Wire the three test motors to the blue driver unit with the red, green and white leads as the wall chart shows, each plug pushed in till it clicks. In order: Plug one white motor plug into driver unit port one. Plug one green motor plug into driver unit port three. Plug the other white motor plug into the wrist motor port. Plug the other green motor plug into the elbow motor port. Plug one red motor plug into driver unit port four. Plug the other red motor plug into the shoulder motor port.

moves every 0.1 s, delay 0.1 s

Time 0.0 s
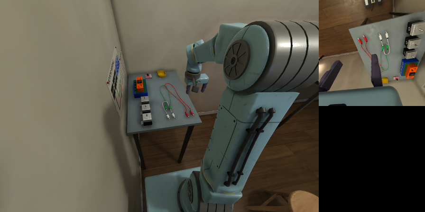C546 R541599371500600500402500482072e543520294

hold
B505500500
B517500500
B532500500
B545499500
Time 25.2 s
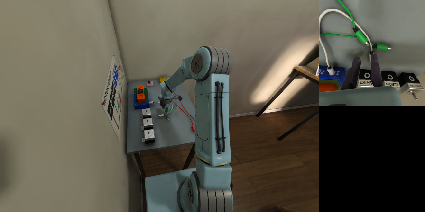C546 R516653388496600497556500417025e545545338

R517498513495486506500
R513499510497489505500
R507500505498494503500
hold
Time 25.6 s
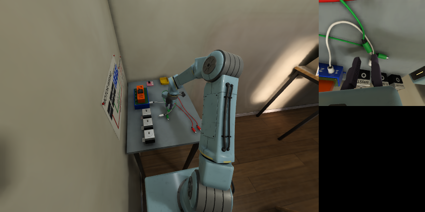C546 R522652393490599491569500427025e554549341

hold
R500500500
R500501500500499500500
R500504501500494500500
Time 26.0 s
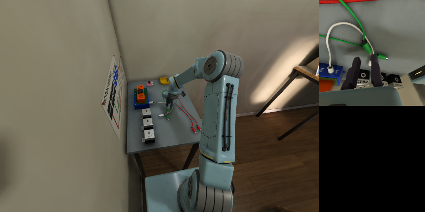C546 R522653393490599490569500428025e554549342

R501508502500489500500
R502512503500487500500
R502516503500487500500
R501518503500492500500
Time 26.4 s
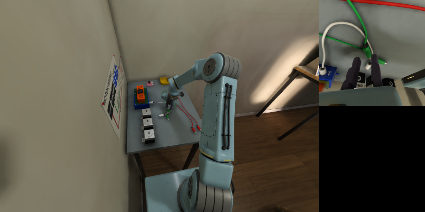C546 R522657394491599489580500439025e555552344

R499516502500498500494
R499510501
R498503501501500500500
hold
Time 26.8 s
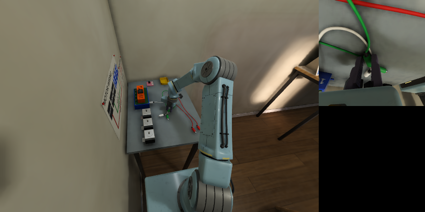C546 R522662394492599489582500443019e555556347

hold
hold
R500500499500500500480
hold
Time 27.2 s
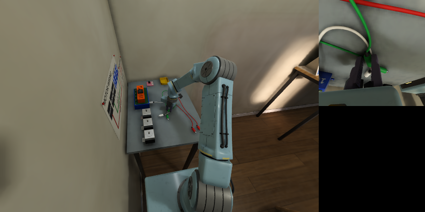C546 R522662394492599489582500443019e555556347

hold
hold
hold
hold
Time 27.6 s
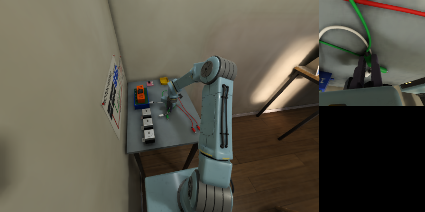C546 R522662394492599489582500443013e555556347

hold
hold
R500485501500507500500
R498470502500513500500
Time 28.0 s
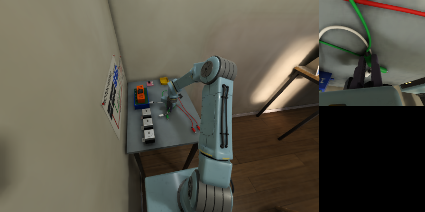C546 R522660394492599489580500440013e555554346

R491468507500516500500
R483477513499518500500
R477486519499519500500
R474491521500519500500
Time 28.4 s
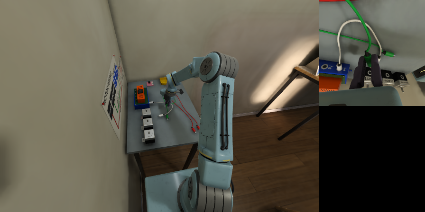C546 R515649400489599491561500421013e550551344

R473496522500518500500
R474500521500518500500
R475504521500518500500
R476507519500518500500
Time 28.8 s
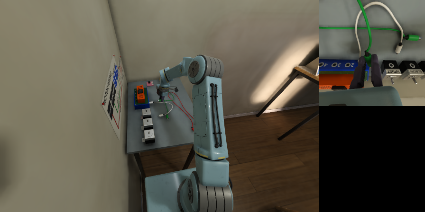C546 R505648408487599494541500409013e543554347

R478508518500517500500
R482508515501514500500
R489506509501509500500
hold
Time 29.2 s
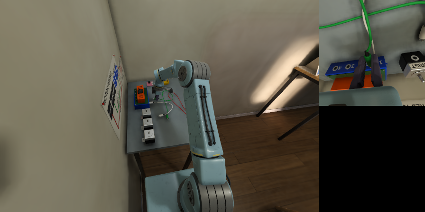C546 R497652414486599497519500402013e535561351

hold
hold
R496504515500500497500
R493508531501500493500
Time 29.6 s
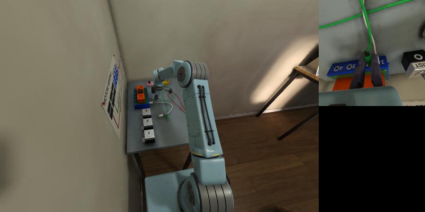C546 R496652418488599498517500401013e532563353

R491512537501500492500
R491510536502501492500
R490508527502501494500
R487506516501500496500
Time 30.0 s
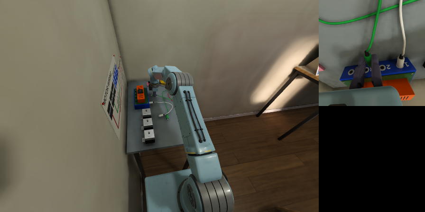C546 R492656430498600500516500401013e524576358

R487503507
R488501501500500499500
R490500499
R490500498
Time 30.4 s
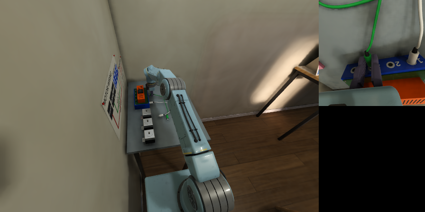C546 R487657433501600500516500401013e517584360

R489501498
R485501497
R484501497
hold
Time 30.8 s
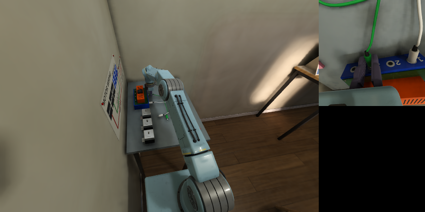C546 R486657433503600500516500401013e515585360

R488501498
R493501499
R494500499
R494500499
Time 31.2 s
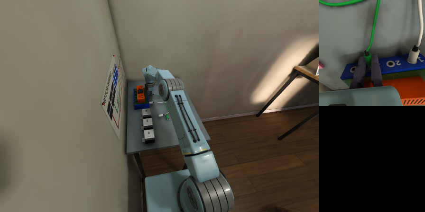C546 R486657433502600500516500401013e516585360

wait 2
R500500500
R507500502
R512496510503500501500
R513493517506500500500
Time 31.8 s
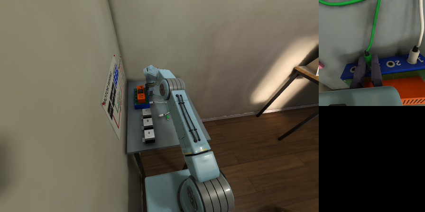C546 R488657433501600500516500401013e517585360

R509491521507499500500
R505491521507499500500
R503494514
R500497505502500500500
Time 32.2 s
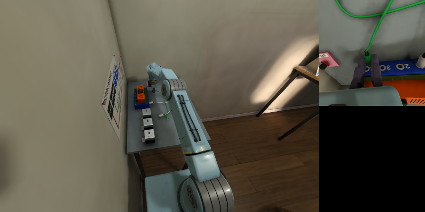C546 R492654441501600509517509402013e519587361

hold
hold
R500506488
R499512476
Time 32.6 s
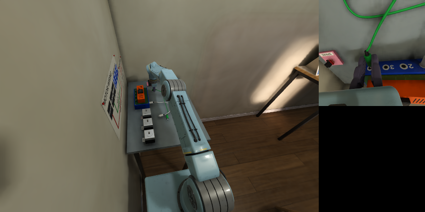C546 R492653443501599511517511402013e519587362

R495510476500501501500
R491507484
R490503492
R490501496
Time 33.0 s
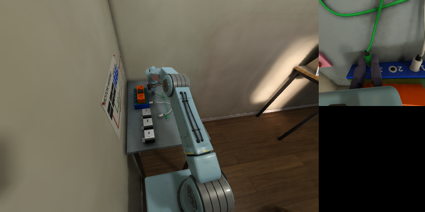C546 R489658434500599511516511402013e519578358

R492500499
R492500499
hold
R497500499
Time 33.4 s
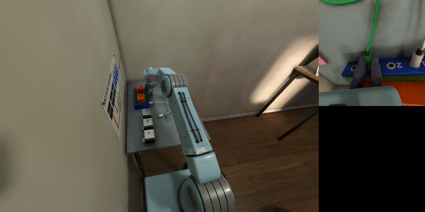C546 R486658433500599511516511402013e518578358

hold
hold
R499500499499499501500
R499501500499498502500
R496501500
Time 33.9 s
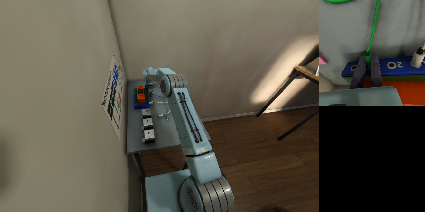C546 R486658433500599510516510402013e518578358

R494501499500500502500
hold
R496500499
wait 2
R492500498500499502500
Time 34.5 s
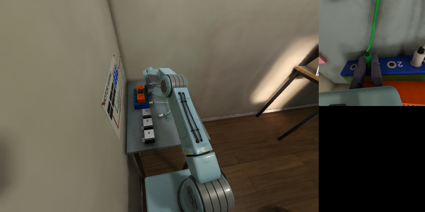C546 R485658433498599510516511402013e518579358

R488500498499499503500
R489500498499499503500
hold
R498500499
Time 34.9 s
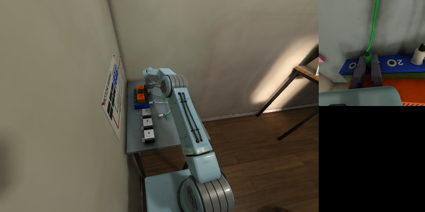C546 R484658433496599510517510402013e518579358

R502500500
R503500500
hold
hold
